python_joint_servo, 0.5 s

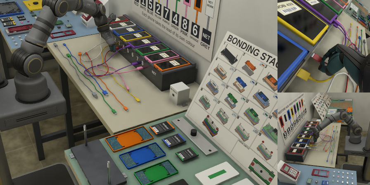R joints -21 34 11 84 -31 69 141, 518 173 27, 23 27 -93, -4 -96 -29, 0, tips 14 32 91, 16 45 92, 6 38 53. Torso joints 473. Base. Camera -144 -1317 802, 41 74 -54, 88 -47 2
arm.servo_j([-0.363, 0.596, 0.190, 1.459, -0.545, 1.200, 2.468])
arm.gripper.move(0.000)
arm.move_thumb(0.014, 0.032, 0.091)
arm.move_index(0.016, 0.045, 0.092)
arm.move_middle(0.006, 0.038, 0.053)
torso.move(0.473)
base.move(0.000, 0.000, 0.000)

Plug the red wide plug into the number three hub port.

arm.servo_j([-0.344, 0.571, 0.199, 1.488, -0.563, 1.118, 2.406])
arm.move_thumb(0.018, 0.053, 0.076)
arm.move_index(0.020, 0.026, 0.077)
